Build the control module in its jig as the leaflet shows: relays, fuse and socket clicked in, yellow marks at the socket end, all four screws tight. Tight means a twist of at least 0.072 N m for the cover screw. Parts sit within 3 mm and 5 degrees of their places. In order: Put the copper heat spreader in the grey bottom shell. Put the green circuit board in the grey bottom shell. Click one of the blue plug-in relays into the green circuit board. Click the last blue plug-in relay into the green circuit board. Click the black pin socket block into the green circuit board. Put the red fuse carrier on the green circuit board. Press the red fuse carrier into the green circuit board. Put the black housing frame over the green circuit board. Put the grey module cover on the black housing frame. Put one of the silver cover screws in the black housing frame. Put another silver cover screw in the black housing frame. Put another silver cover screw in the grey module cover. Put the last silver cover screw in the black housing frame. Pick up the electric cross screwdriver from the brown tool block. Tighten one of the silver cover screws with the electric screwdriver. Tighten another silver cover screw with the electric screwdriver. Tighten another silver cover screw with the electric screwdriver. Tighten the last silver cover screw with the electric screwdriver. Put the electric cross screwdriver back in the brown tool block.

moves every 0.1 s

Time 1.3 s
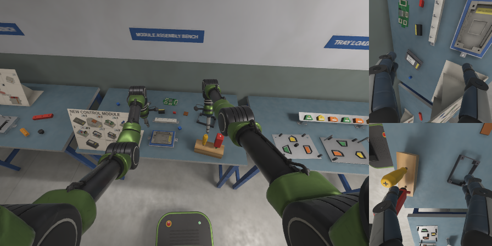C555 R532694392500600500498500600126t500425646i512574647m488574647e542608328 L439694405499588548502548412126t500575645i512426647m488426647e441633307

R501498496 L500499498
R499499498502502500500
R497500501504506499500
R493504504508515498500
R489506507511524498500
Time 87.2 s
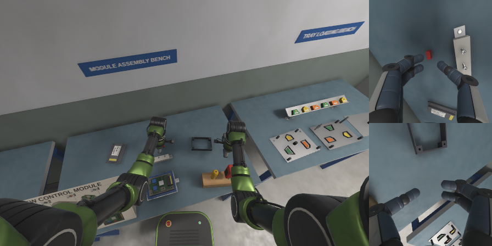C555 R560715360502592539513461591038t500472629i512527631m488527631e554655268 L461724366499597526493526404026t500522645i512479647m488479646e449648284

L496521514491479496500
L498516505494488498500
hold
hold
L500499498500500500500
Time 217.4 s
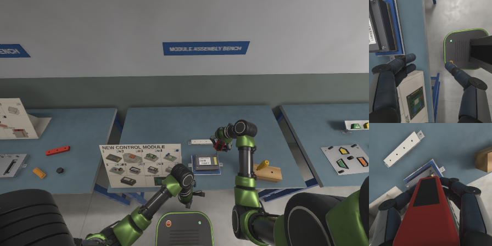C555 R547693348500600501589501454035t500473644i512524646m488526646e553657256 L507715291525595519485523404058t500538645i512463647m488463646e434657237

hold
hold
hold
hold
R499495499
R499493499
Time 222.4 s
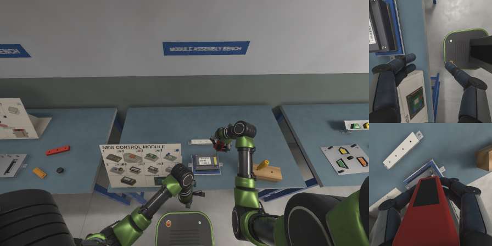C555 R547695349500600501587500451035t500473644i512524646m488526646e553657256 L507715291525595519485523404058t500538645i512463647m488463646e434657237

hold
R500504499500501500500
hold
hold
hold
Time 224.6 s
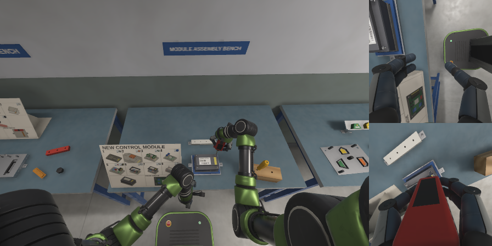C555 R547693348500600501591501459035t500473644i512524646m488526646e553657257 L507715291525595519485523404058t500538645i512463647m488463646e434657237

R485481498
R467480498500502500500
R450487497500504500500
R438496497499505500500
R435502497500506500500
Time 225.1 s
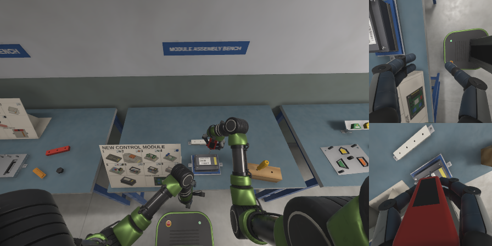C555 R533688348500600501590500456035t500473644i512524646m488526646e552657257 L507715291525595519485523404058t500538645i512463647m488463646e434657237

R444507497
R458509497500503501500
R476507497
R489503498500501501500
hold
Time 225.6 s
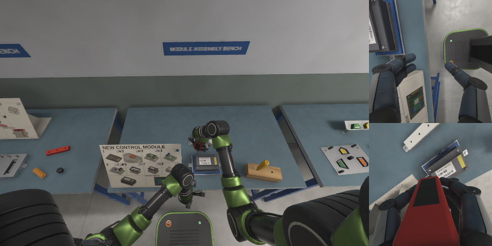C555 R517691347500600500588500452035t500473644i512524646m488526646e550657257 L507715291525595519485523404058t500538645i512463647m488463646e434657237

hold
R500499499
hold
hold
R500500499
R500502499501500500500
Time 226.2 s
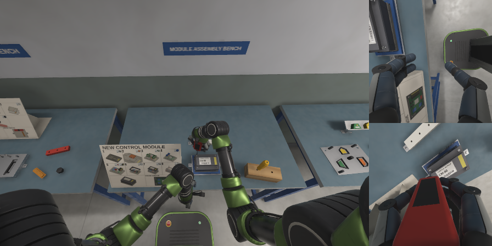C555 R517691348500600500588500452035t500473644i512524646m488526646e550657257 L507715291525595519485523404058t500538645i512463647m488463646e434657237

R500504499
R499505498t500536484i500467484m500466484
R499506498
R500506498
R500507499
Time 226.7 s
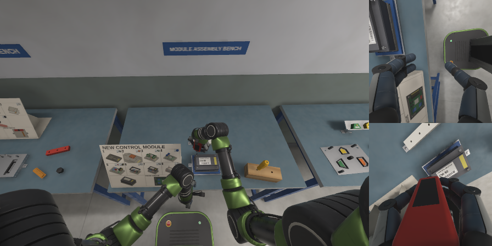C555 R517694348500600501588500452035t500473644i512524646m488526646e550657256 L507715291525595519485523404058t500538645i512463647m488463646e434657237

hold
hold
R500505499
R500504499
hold
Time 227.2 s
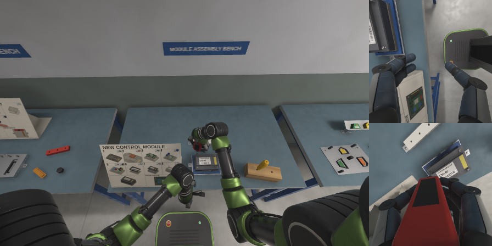C555 R517694348500600501588500452035t500473644i512524646m488526646e550657257 L507716292525595519485523404058t500538645i512463647m488463646e434657237

hold
hold
hold
hold
R500503499500501500500
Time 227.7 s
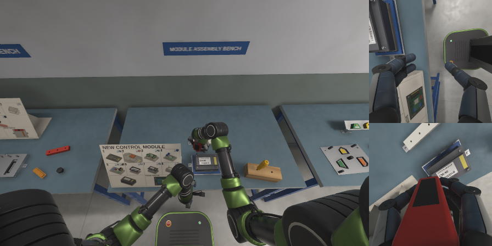C555 R517694348500600501588500452035t500472644i512524646m488526646e550657257 L507715291525595519485523404058t500538645i512463647m488463646e434657237

hold
R500504499
hold
hold
hold
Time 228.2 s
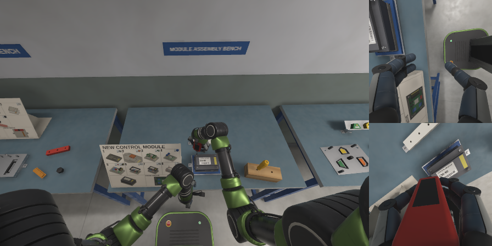C555 R517694348500600501587500451035t500472644i512524646m488526646e550657257 L507715291525595519485523404058t500538645i512463647m488463646e434657237

R500503498
hold
hold
R500504498
hold
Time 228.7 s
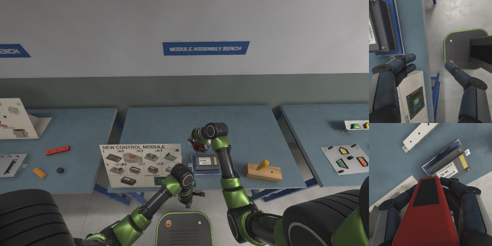C555 R517694348500600501587500451035t500472644i512524646m488526646e550657257 L507715291525595519485523404058t500538645i512463647m488463646e434657237

hold
hold
hold
hold
hold
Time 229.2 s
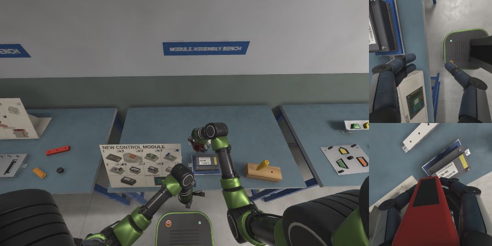C555 R517694348500600501587500451035t500472644i512524646m488526646e550657257 L507715291525595519485523404058t500538645i512463647m488463646e434657237

R500504499
hold
hold
hold
hold
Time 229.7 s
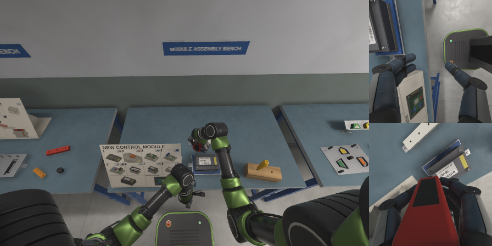C555 R517694348500600501587500451035t500472644i512524646m488526646e550657257 L507715291525595519485523404058t500538645i512463647m488463646e434657237

hold
R501504498500501501500
hold
hold
hold
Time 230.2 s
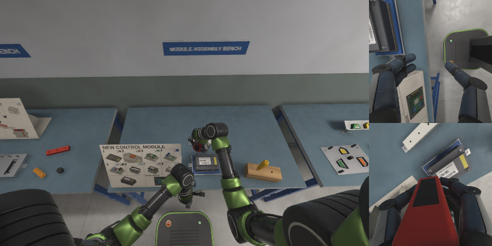C555 R517695348500600501587500451035t500472644i512524646m488526646e550657257 L507715291525595519485523404058t500538645i512463647m488463646e434657237

R500504498
hold
hold
R500504499500501500500
hold
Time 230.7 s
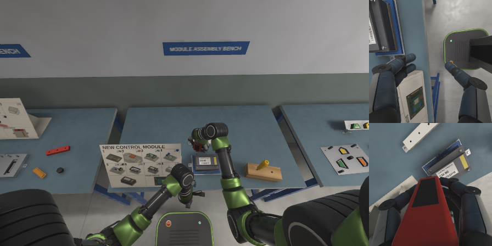C555 R517695348500600501587500451035t500472644i512524646m488526646e550657257 L507715291525595519485523404058t500538645i512463647m488463646e434657237

hold
hold
hold
R500505498500500500500
R500505498500495500500
R500504498500493500500
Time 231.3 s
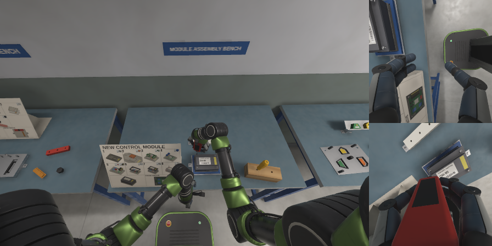C555 R517695348500600501589500454035t500472644i512524646m488526646e550657257 L507715291525595519485523404058t500538645i512463647m488463646e434657237

R500503498
R500501498
R500499499
R500497499
hold
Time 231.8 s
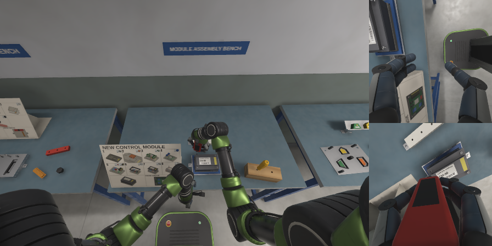C555 R517694348500600501591500458035t500472644i512524646m488525646e550657257 L507715291525595519485523404058t500538645i512463647m488463646e434657237

hold
R500498498
hold
hold
R500486495
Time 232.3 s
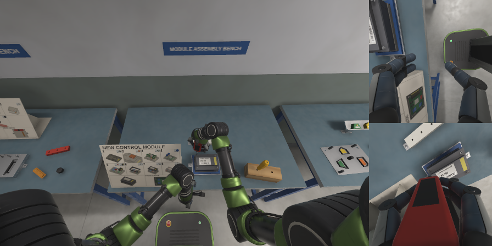C555 R517694347500600501591500458035t500472644i512524646m488525646e550657257 L507715291525595519485523404058t500538645i512463647m488463646e434657237

R500477488500501500500
R501477469500503500500
R502488450500505500500
R502501446500505500500
R502508455500504500500
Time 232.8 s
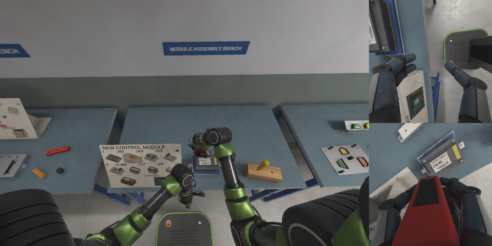C555 R518689335500600501589500454035t500472644i512524646m488525646e553658245 L507715291525595519485523404058t500538645i512463647m488463646e434657236

R501508473
hold
R500502497
hold
hold
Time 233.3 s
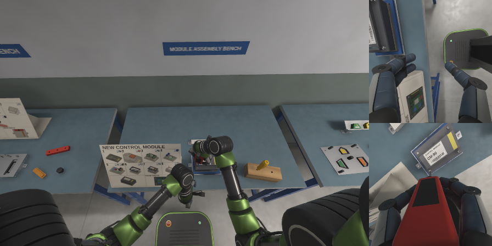C555 R518691329500600501588500452035t500472644i512524646m488525646e554657239 L507715291525595519485523404058t500538645i512463647m488463646e434657237

hold
hold
hold
hold
R499501498500501500500
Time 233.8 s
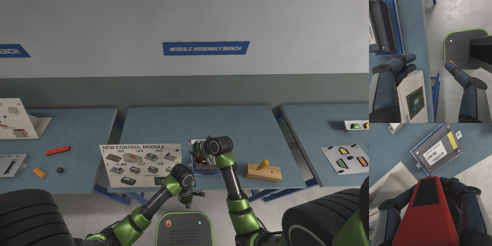C555 R518691329500600501588500452035t500472644i512524646m488525646e554657239 L507715291525595519485523404058t500538645i512463647m488463646e434657237

R498503498
R498505497
R498506498
R499505498
R500505498
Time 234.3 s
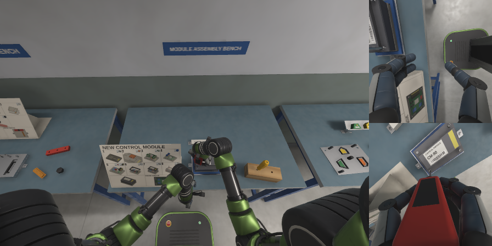C555 R517693328500600501587500451035t500472644i512524646m488525646e555657238 L507715291525595519485523404058t500538645i512463647m488463646e434657237

R500505498
hold
hold
hold
R500503499
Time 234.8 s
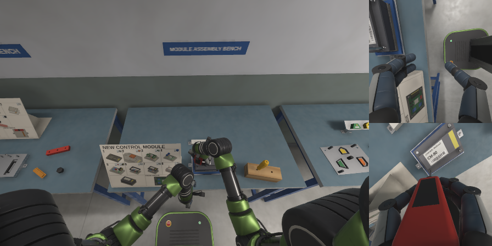C555 R517694329500600502587501452035t500472644i512524646m488525646e555657238 L507715292525595519485523404058t500538645i512463647m488463646e434657237

hold
R500504498
hold
hold
R500503498
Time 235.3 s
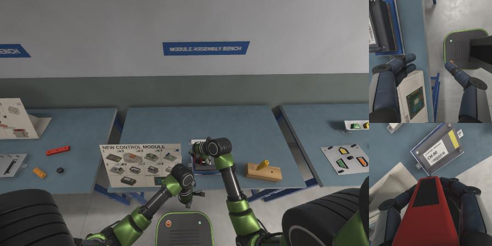C555 R517694329500600502587500452035t500472644i512524646m488525646e555657238 L507715291525595519485523404058t500538645i512463647m488463646e434657237

R500503498499501500500
hold
R500504499
hold
hold
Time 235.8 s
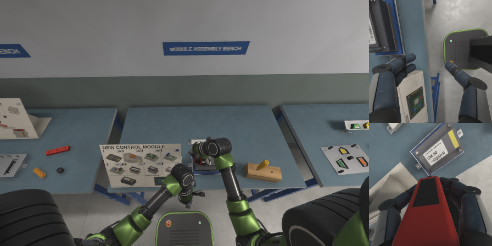C555 R517694329500600501587500451035t500472644i512524646m488525646e555657238 L507715291525595519485523404058t500538645i512463647m488463646e434657237

hold
hold
hold
hold
hold
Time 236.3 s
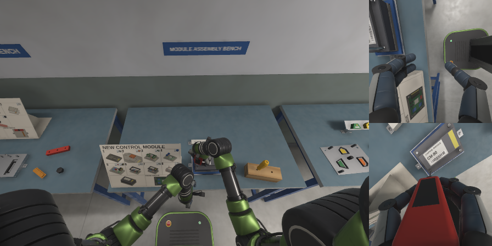C555 R517694329500600501587500451035t500472644i512524646m488525646e555657238 L507715291525595519485523404058t500538645i512463647m488463646e434657237

R500504498
hold
hold
hold
hold
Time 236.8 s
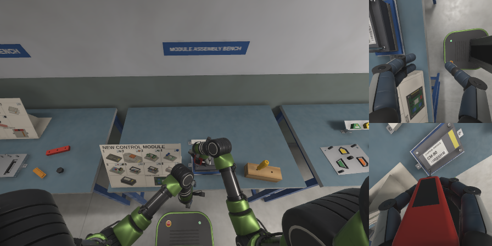C555 R517694329500600501587500451035t500472644i512524646m488525646e555657238 L507715291525595519485523404058t500538645i512463647m488463646e434657237

hold
hold
R500504498
hold
hold
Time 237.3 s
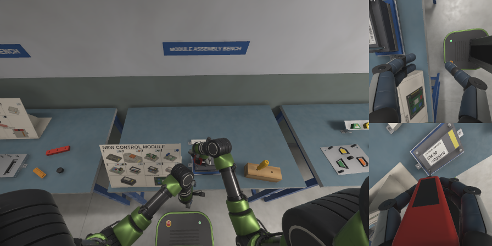C555 R517694329500600501587500451035t500472644i512524646m488525646e555657238 L507715291525595519485523404058t500538645i512463647m488463646e434657237

hold
R500504498499501501500
hold
hold
hold
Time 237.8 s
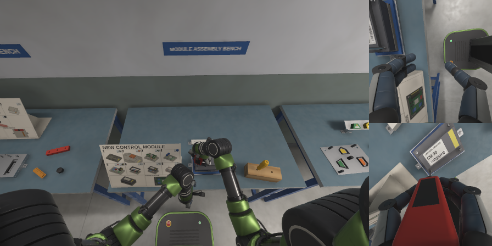C555 R517695329500600501587501450035t500472644i512524646m488526646e555657238 L507715291525595519485523404058t500538645i512463647m488463646e434657237

hold
R500504498
hold
hold
hold
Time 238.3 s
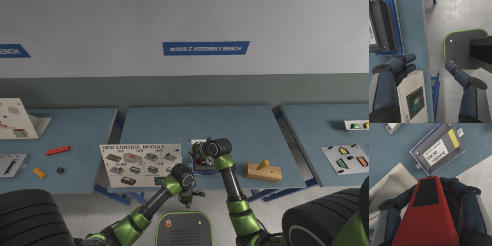C555 R517695329500600501587501450035t500472644i512524646m488526646e555657238 L507715291525595519485523404058t500538645i512463647m488463646e434657237

hold
hold
R500499499500500500500
hold
hold
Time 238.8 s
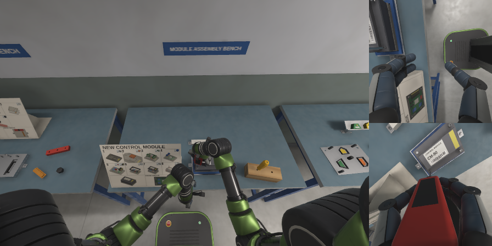C555 R517694328501600501588500452035t500472644i512523646m488526646e555657238 L507715291525595519485523404058t500538645i512463647m488463646e434657237

hold
hold
R500499499
R500499499500499501500
R500499499500495500500
R500498499500494500500
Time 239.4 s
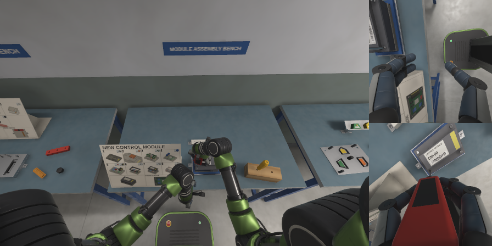C555 R517694329500600501589500454035t500472644i512524646m488526646e554657238 L507715291525595519485523404058t500538645i512463647m488463646e434657237

R500497499
R500495499
R500493499
R500493498
hold
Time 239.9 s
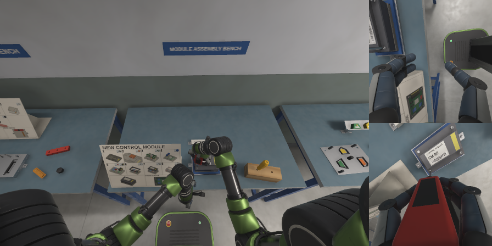C555 R517693328500600501590500457035t500472644i512524646m488525646e554657239 L507715291525595519485523404058t500538645i512463647m488463646e434657237

R500497499
hold
hold
hold
R506490499
R515482499
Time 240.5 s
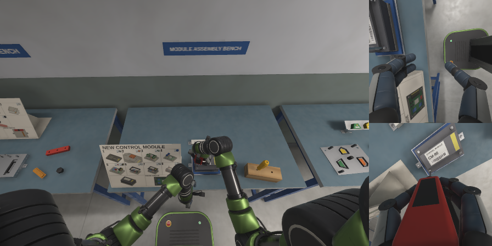C555 R518692328500600501590500457035t500472644i512524646m488525646e554657239 L507715291525595519485523404058t500538645i512463647m488463646e434657237

R533482499500501500500
R550489499500503500500
R562497499500504500500
R564502499500505500500
R555506500
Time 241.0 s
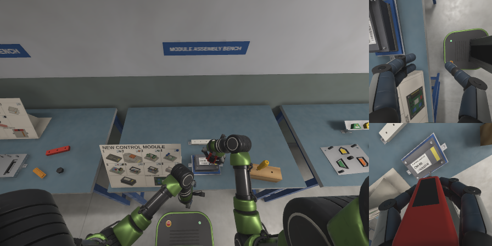C555 R537689329499600501589501454035t500472644i512524646m488525646e552657237 L507715291525595519485523404058t500538645i512463647m488463646e434657237

R541509500
R524507500
R511504499
hold
hold
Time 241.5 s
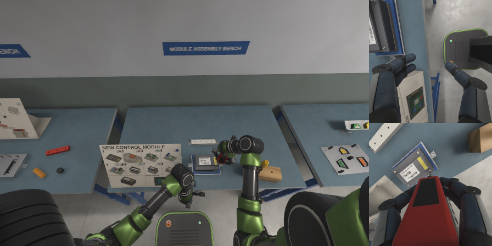C555 R548691329500600501588501453035t500472644i512524646m488525646e551657237 L507715291525595519485523404058t500538645i512463647m488463646e434657237

hold
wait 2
R499500499500501500500
R498501499
R498503499t500536485i500467484m500466484
R498503498
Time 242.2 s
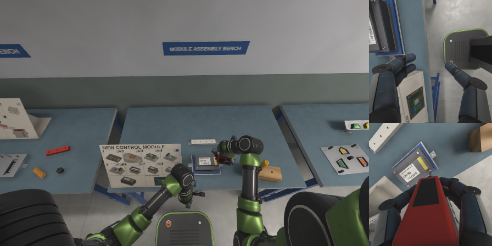C555 R547692329500600501588501452035t500472645i512524646m488525646e551657237 L507715291525595519485523404058t500538645i512463647m488463646e434657237

R499503498
R499503499
R500504499
R500505499
R500506498
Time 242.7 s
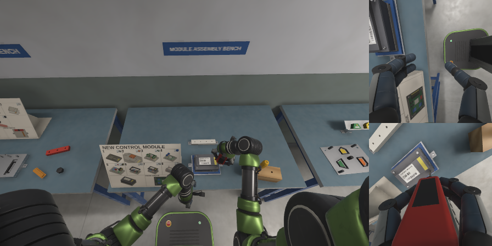C555 R547694329500600501588500452035t500472645i512524646m488525646e551657237 L507715291525595519485523404058t500538645i512463647m488463646e434657237

R499505499499501500500
R500504499
hold
R500504498500500500500
hold
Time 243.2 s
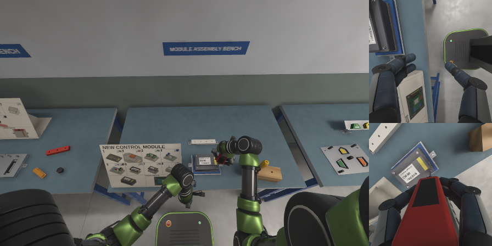C555 R547694329500600501587500451035t500472645i512524646m488525645e551657237 L507715291525595519485523404058t500538645i512463647m488463646e434657237

hold
hold
hold
hold
hold
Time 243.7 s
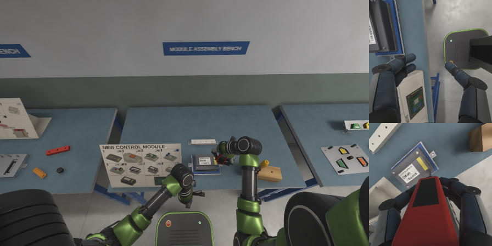C555 R547694329501600501587500451035t500472645i512524646m488525646e551657237 L507715291525595519485523404058t500538645i512463647m488463646e434657237

R500504499
hold
hold
hold
hold
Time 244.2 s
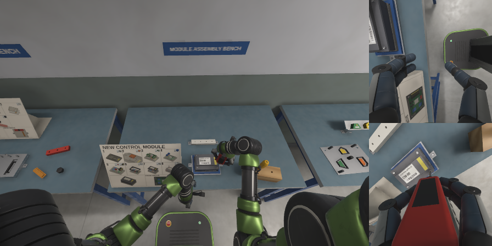C555 R547694329501600501587500451035t500472645i512524646m488525646e551657237 L507715292525595519485523404058t500538645i512463647m488463646e434657237

R500504499
hold
R500504498500501500500
hold
hold
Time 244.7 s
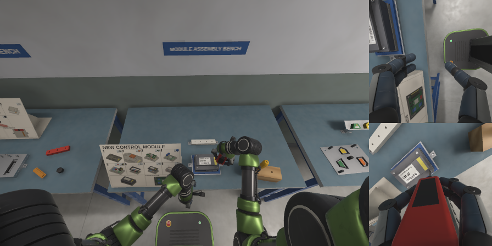C555 R547694329501600501587500451035t500472645i512524646m488525646e551657237 L507715291525595519485523404058t500538645i512463647m488463646e434657237

hold
R500504499
hold
hold
hold
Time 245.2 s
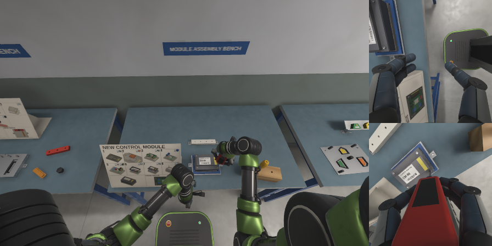C555 R547694329501600501587500450035t500472645i512524646m488525646e551657237 L507715292525595519485523404058t500538645i512463647m488463646e434657237

hold
hold
hold
hold
R500504498
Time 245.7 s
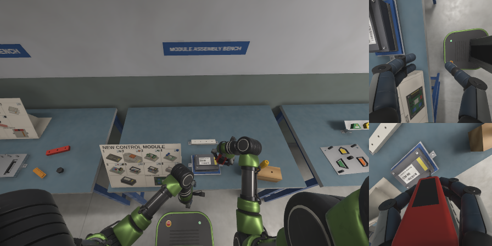C555 R547694329501600501587500450035t500472645i512524646m488525646e551657237 L507715291525595519485523404058t500538645i512463647m488463646e434657237

hold
hold
hold
R500504499
hold
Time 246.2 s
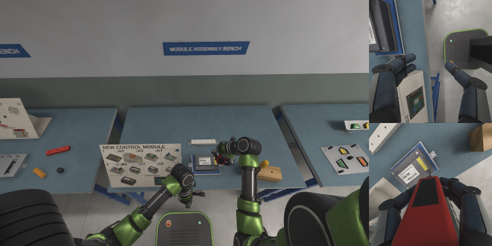C555 R547695329501600501587500451035t500472645i512523646m488525646e551657236 L507715291525595519485523404058t500538645i512463647m488463646e434657237

hold
hold
hold
R500504498500502500500
R500499499500500500500
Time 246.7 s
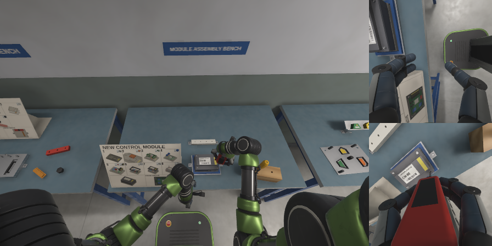C555 R547695329501600501588500452035t500472645i512523646m488526646e551657237 L507715291525595519485523404058t500538645i512463647m488463646e434657237

hold
hold
hold
R500499499
hold
R500499499500499500500
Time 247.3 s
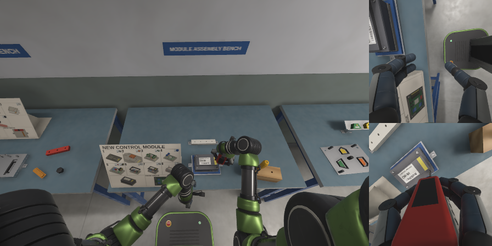C555 R547694329501600501588500453035t500472645i512523646m488525646e551657237 L507715291525595519485523404058t500538645i512463647m488463646e434657237

R500499499500496500500
R500498499500495500500
R500497499
R500495499
R500493499
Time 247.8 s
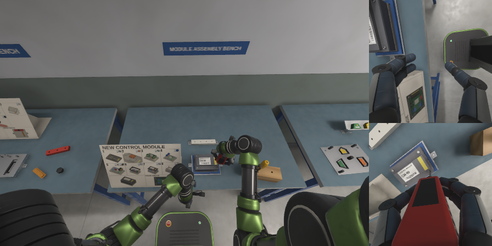C555 R547694329501600500590500457035t500472645i512523646m488525646e551657238 L507715291525595519485523404058t500538645i512463647m488463646e434657237

R499493499
hold
R499497499
hold
hold
R500485499
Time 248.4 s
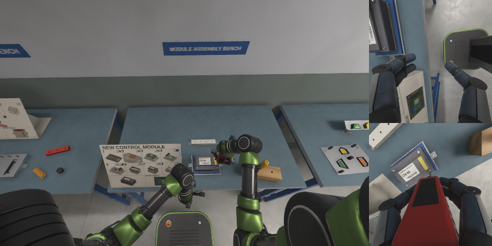C555 R547693329501600500590499457035t500472645i512523646m488525646e551657238 L507715291525595519485523404058t500538645i512463647m488463646e434657237

R503472500501502500500
R513458505501506500500
R527456511500512500500
R542464519500517500500
R554477524500520500500
